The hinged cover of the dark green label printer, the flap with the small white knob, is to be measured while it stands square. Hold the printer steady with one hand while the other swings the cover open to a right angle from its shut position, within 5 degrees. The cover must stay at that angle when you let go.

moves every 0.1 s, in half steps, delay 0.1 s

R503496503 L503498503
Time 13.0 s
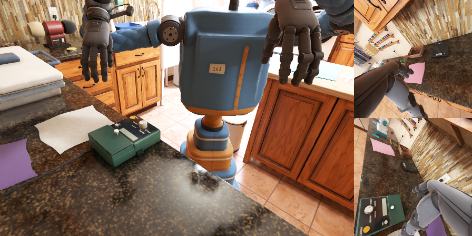C533 R451554395500600500505500400096t517487622i529606624m506607625r482607621e418555470 L557533351500600500495500600096t517513622i529394623m506393625r482393621e624512407

Lt507496501i500497499m500499500
Lt537474501i501488494m500491498r500496499
Lt558444488i503473483m500475493r499487495
Lt550419468i504469476m500462483r497473485
Lt511412454i503476481m500470484r497470480
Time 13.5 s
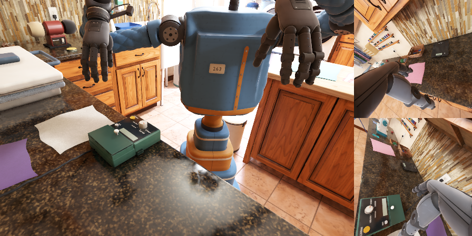C533 R451554395500600500505500400096t517487622i529606624m506607625r482607621e418555470 L557533351500600500495500600084t567476618i531378615m506375621r481384618e624512407

Lt483436463m500481485
Lm500491491r499490491
Li500499499r500496495
Lt494496498i500499499
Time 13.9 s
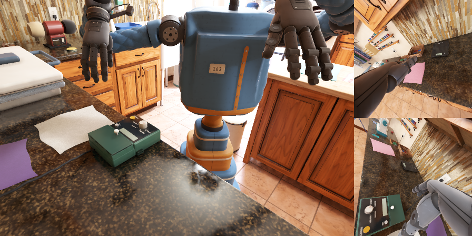C533 R451554395500600500505500400096t517487622i529606624m506607625r482607621e418555470 L557533351500600500495500600029t562399575i533360600m506348603r478358599e624512407

Rm500498500 Lt497498499
Rm500481499r501490501 Lr500499499
Rm500456486r504458495 Lt501500500i500499499
Ri500499500m500445464r505437468
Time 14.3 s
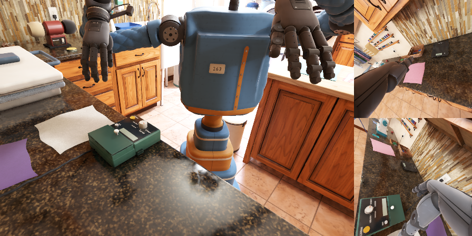C533 R451554395500600500505500400096t517487622i529606624m506594624r483600622e418555470 L557533351500600500495500600028t559397574i533359599m506347601r478356597e624512407

Rm500459457r504449449
Rr501477454 Lt499500500i500499499
hold
Rm500499494 Lt498499500
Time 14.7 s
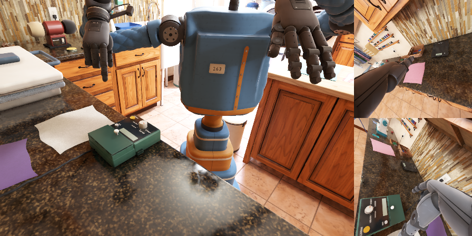C533 R451554395500600500505500400071t517487622i529605624m506544581r487540571e418555470 L557533351500600500495500600029t561398574i533358598m506347601r478356597e624512407

Ri500499501m500500495r500500497 Lt497499500i500499499
R503502503t500506502i499489502 L496502507499504502500
R503506503499498502500t500511502i498484502 L490512515499508502500
R506516502496494505500t500512501i499487500 L479530524499516502500
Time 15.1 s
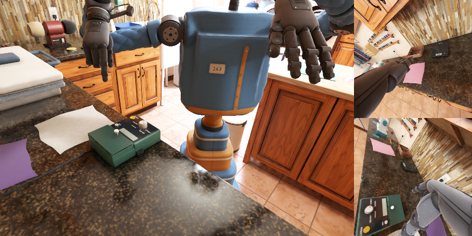C533 R451555395500600500506500400065t517490623i528598625m506544575r487540567e418556470 L556534352500600500497500600028t558397574i533357597m506347601r478356597e624513406

R510526503495490506500t500512500i499491499 L464548535499524502500
R513532503495490506500t500510500i499490500 L456558542497530503500
R511534502493490508500t500512500i499488500 L455560543497534503500
R511536502493488508500t500512500i499488500 L455562543497534503500
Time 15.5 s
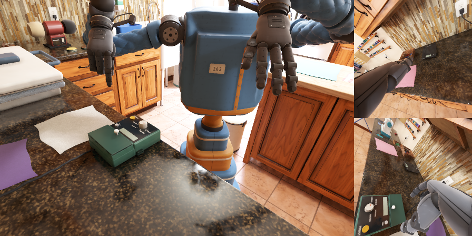C533 R453561394496600496512497401042t517505624i527583625m506544575r487540566e420563472 L547545359498600498517502599029t558397574i533357597m506347601r478356597e626522404

R511534502493488508500t500510500i499489500 L456560542496534505500
R510532503493488508500t500509500i500495500 L458558540496534505500e500538494
R510532503493488508500t500507500i500496500 L461556540497534503500e498536496
R510530503493488508500t500497500i500497500 L462554538497534503500e495540496
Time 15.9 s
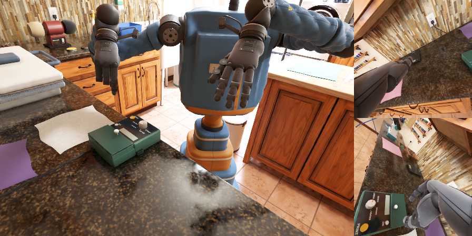C533 R454570394490599491522493403024t517518624i526571625m506544575r487540566e423571476 L537559368495600496542505591029t558397574i533357597m506347601r478356597e626531403

R509530502495488506500t500507498i499488497m500500498r500500499 L463554537497534503500e497542497
R509528502495488506500t500502500i500499500m500500501r500500501 L464552535497536503500e496542499
R509528502493490508500t500506499i500497499m500500501r500501500 L466550534499534504500e497540500
R509526502493490508500t501511498i500493498m500500498r500501498 L468550531498534506500
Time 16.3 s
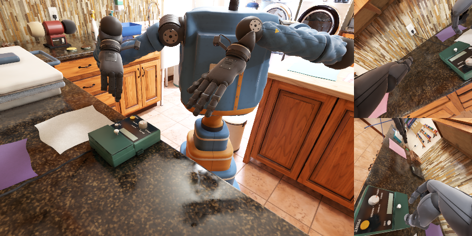C533 R456577394486598485531490406016t517522623i525565624m506544575r487540566e426577480 L528572375493600496565508576029t558397574i533357597m506347601r478356597e626539403

R510526503493488508500t500501500i501504500m500500499r500500501 L470548529496534505500
R509524502493488508500i501507502m500500501r500500501 L471546528497534503500
R507524504493488508500i501508502m500500502 L471544528497534503500
R507522504495488506500m500500501 L474542528496534505500
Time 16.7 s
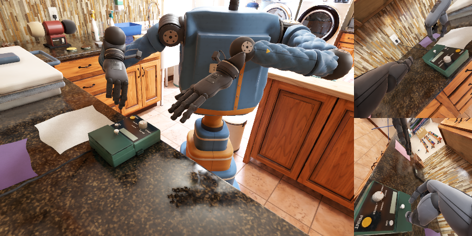C533 R457583394482596479540488409015t517524623i525569625m506544575r487540567e430582484 L521583381489599497582511556029t558397574i533357597m506347601r478356597e624547403

R507522504495490506500 L476542525496534505500
R506520502493490508500 L478540523497534503500
R506520502493488508500 L479538521497534503500
R506520502495490506500 L480538520497534503500
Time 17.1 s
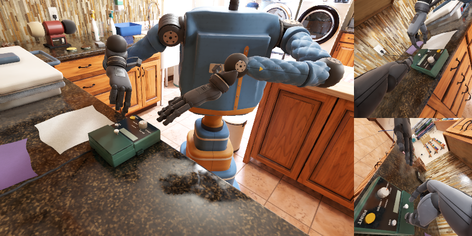C533 R458589394479594473548486414017t517523623i526570625m506544575r487541567e432586489 L515593387486599497594514531029t558397574i533357597m506347601r478356597e621554404

R506520502496492505500 L480536520497534503500
R505514504 L483532520496530505500e480518504
R503510503499498502500 L486532517497524503500
R503506503 L488528514499516502500
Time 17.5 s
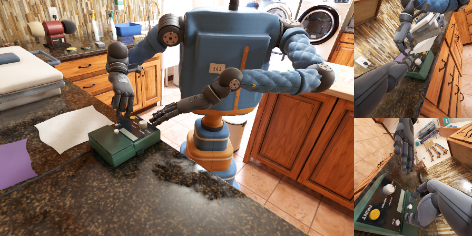C533 R459593394478593470553485417017t517523623i526570625m506544575r487541567e434587491 L510601390483599499598517507029t558397574i533357597m506347601r478356597e617558405

L490522512
L495512509
R503496503 L500504506
hold
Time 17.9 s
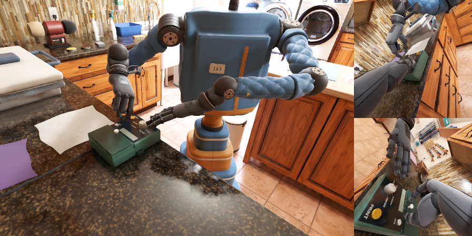C533 R459594394478593469553485417017t517523623i526570625m506544575r487541567e435588492 L508606392483598500598517502029t558397574i533357597m506347601r478356597e615561406

hold
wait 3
R503494503 L503494503
R505494504
L503496503
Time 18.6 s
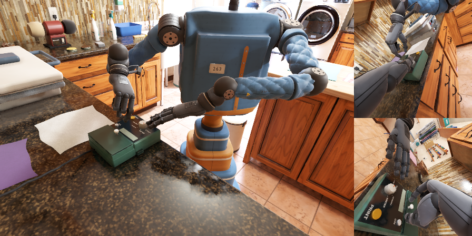C533 R459593394478593469553485417017t517523623i526570625m506544575r487541567e435587491 L508605392483598500598517503029t558397574i533357597m506347601r478356597e616561406

hold
hold
R500498497 L502502501
R499498489 L502508501
R497500476 L502516501
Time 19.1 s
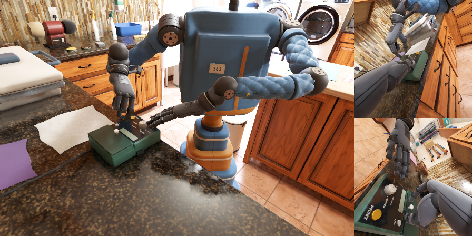C533 R459594393478593470553485417017t517523623i526570625m506544575r487541567e434587490 L508606392483598500598517503029t558397574i533357597m506347601r478356597e616561406

R493504468 L503524500
R493510465 L503528500
R495516466 L502528501
R495520475 L502526501
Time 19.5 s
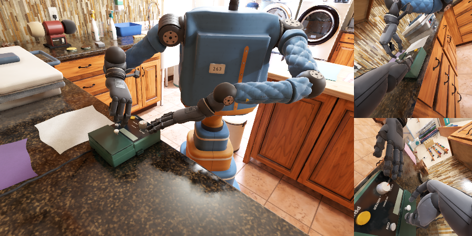C533 R457596386478593470553486417017t517523623i526570625m506544575r487541567e432586485 L508612392483598500598517503029t558397574i533357597m506347601r478356597e615565408

R496520483t500502500i500497500 L502522501
R498516493t500505500i500495500 L503516503i500502502
R500510497 L503514503m500503503
R500504500t500504500i500495500 Li500502502m500504505
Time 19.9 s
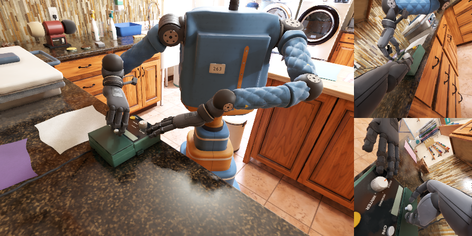C533 R456600382478593470553485417013t517526623i525566625m506544575r487541567e433587484 L508616392480598499598520503031t558397574i533356595m506344598r478356597e615567408

Rt500503500i499495500 Li500502501m500504505
Rt500503500i499495500
R502500501t500503500i499495500 Li500502502m500505506
Rt501503500i500494500 Li500502502
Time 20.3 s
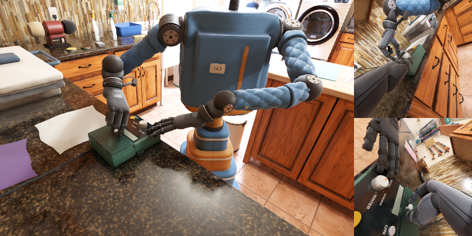C533 R456601382478593469553485417006t516529623i525560625m506544575r487541567e433587484 L508616392480598499598520503031t558397574i534356594m506344597r478356597e615568409

Rt501504501i500496500 Li499504505m500506507
Rt501504500i500500499 Li500502503m500506508
Rt501503499i499494498 Li500502503m500507508
Rt502508497i499488495m500500497r500500497 Li500503503m500508509
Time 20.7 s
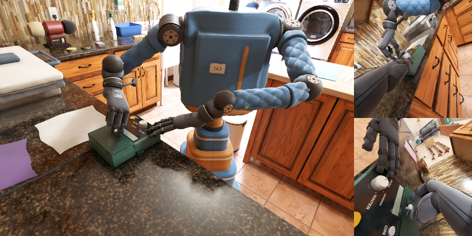C533 R456601382478593469553485417004t516531624i525559625m506544575r487541567e432587484 L508616392479598499598521503031t558397574i533356595m506344598r478356597e615568409

Rt502514495i498482493 Li500503504m500507508
Rm500500497r500500497 Lm500508509
R500490503503500497500t503511497i499486495m500500497r500500497 Li500503504m500509510
R499482502505500494500t503509498i499488496m500500497r500500497
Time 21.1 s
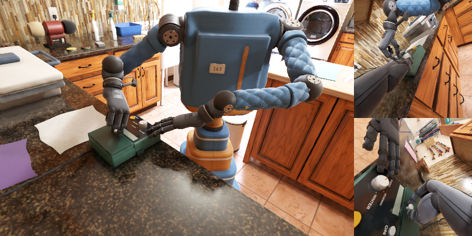C533 R456601382478593470553486417001t515533623i524557625m506544572r487541564e432586483 L508616392479598499598521502030t558397574i533357596m506345599r478356597e616568409

R495474496509498492500t503511497i499486494m500500497r500500497 L506510502m500510510
R491466492515496489500t503512496i499484493m500500497r500500497 Lm500510510
R488462487516496487500t503513496i499483493m500500497 Lm500510510
R485464484517496486500m500500497r500501497 Lm500510511
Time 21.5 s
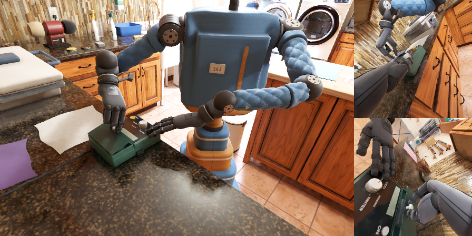C533 R455596380486597478554489416001t516533623i524557625m506544568r487541560e427580476 L507616392479598499598521502029t558397574i533357596m506346600r478356597e616568409

R480466480516496485500m500500497
R479468479516496485500 Lm500511511
R478472476517494486500i499485494m500501498r500501499
R475476474517494486500 Lm500511512
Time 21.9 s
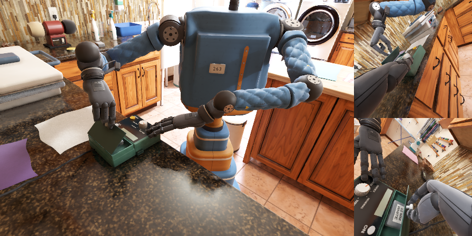C533 R451590376498600491556494417001t516533623i524556625m506544565r487542557e423569467 L507616392479598499598521502029t558397574i533357597m506346600r478356597e616568409

R474480472515496486500t503515496
R474486472515498486500 Lm500511512
R475490476513498488500 Lm500512512
R479492479510496488500
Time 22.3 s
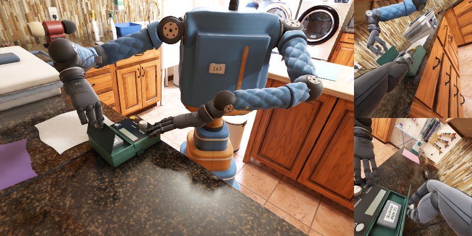C533 R445588370509600505558499418000t515533623i524555625m506545564r486543557e423563457 L507616392478598499598522502029t558397574i533357597m506346600r478356597e616568409

R486494485508498491500
R494490492504498495500 Lm500511511
R498490499 Li500502502
hold
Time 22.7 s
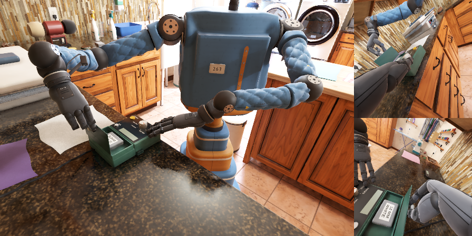C533 R443587367515598510560499420000t516533623i524555625m506545564r486543557e424564452 L507615392478598499598522502029t558397574i533358597m506346601r478356597e616568409

Li500502501m500512511
hold
R502496501t502510497i499489496
Rt501504499i500496499 Lm500512512
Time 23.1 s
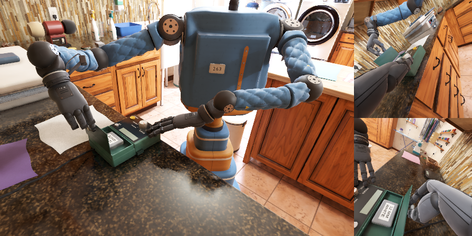C533 R443587367515598510559499420000t516533623i524555625m506545564r486543557e424564452 L507615392478598499598522502029t558397574i533358596m506347600r478356597e616568409

R499494502t500499500i500501500 Li500501501m500513512
Rt500499500 Lm500513513
Rt500498500i500501499
Rt500497500i500501499
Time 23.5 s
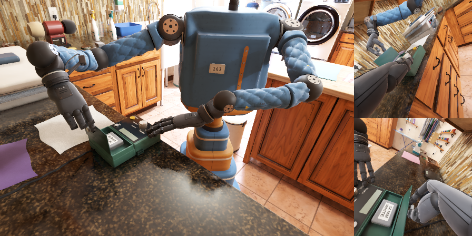C533 R442587366514598510559499420003t516532623i524558625m506545564r486543557e424564451 L507616392479598499598521502029t558397574i533358596m506347600r478356597e616568409

Rt500494500i501507500m500500502r500499502 Li500501501
R503498503t500493500i501511500m500499505r500499505
Rt501496500i501512500m500498507r500499505
Ri501505500m500499507r500499506 Li500500501
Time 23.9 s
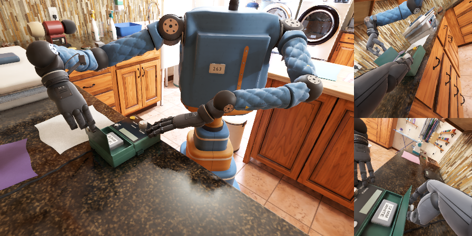C533 R442587366514598510559499420013t516526623i525566625m506544567r487541560e424564451 L507615392479598499598521502029t558397574i533358596m506346600r478356597e616568409

Ri500500501m500500506r500499505 Lm500514514
Ri500498500r500499504 Li500501502
R502498501 Li500502503
hold
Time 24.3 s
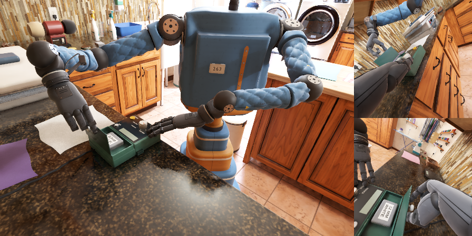C533 R442587366514598510559499420014t516525623i525568625m506543574r487540566e425564451 L507615392478598499598522502029t558397574i533358597m506347601r478356597e616568409

R500496500m500500501
Li500501501
Lm500514513
R500492503
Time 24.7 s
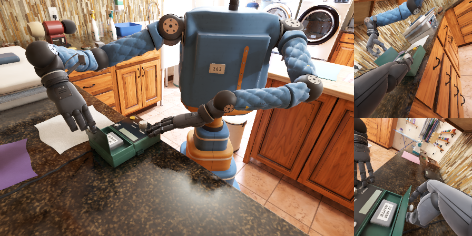C533 R442587366514598510559499420014t517525623i525568625m506544575r487540566e425564451 L507615392478598499598522502029t558397574i533358597m506347601r478356597e616568409

R499484502 L507510504
R497470500 L507502504i500501500
R496456502 L509488502m500514513
R489442507497502503500 L513466503e502468489
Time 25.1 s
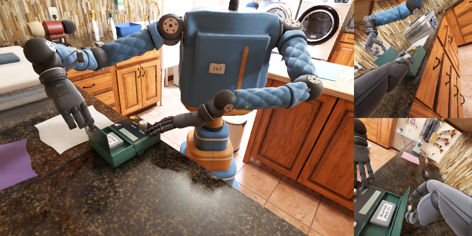C533 R441583366514598510559499420014t517525623i525568625m506544575r487540566e425562449 L507615392479598499598521502027t558397574i533359598m506348603r478356597e616567408

R481438516496502505500t500496500i500503500 L520444504i500499499e510458485
R470448529493500508500t500491500i501509500 L529434503m500506505e522460487
R459464541491500508500t500486500i501514500 L537434503i500499499m500492493e530464489
R457480544493500505500t500483500i501517500 L541444504m500488489
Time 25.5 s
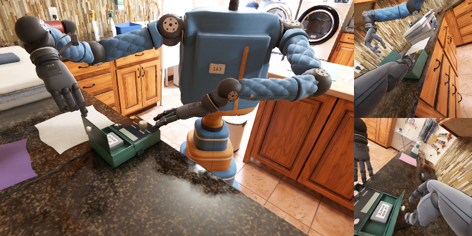C533 R435572369510599506559499419023t517519623i526574625m506544575r487540566e421555455 L512603392482598499598518503021t558397574i533358597m506361614r478356597e622558405

R462490541496498505500t500482500i502517500 L541456504m500488489
R475496529t500483500i501517500 L531474503
R486496520499500502500t500483499i501513500 L521484503m500498497
R494496510t500487498i501511499
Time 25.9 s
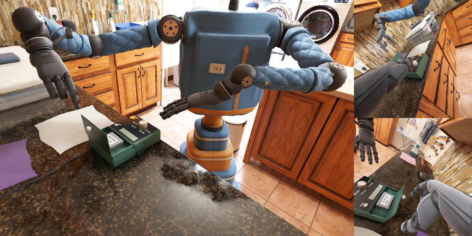C533 R427570376508600503559497420056t517498624i528596625m506544575r487540566e419554461 L520595392482598499598518503028t558397574i533358596m506347602r478356597e628555405

Ri501507499 L504496501
hold
hold
hold
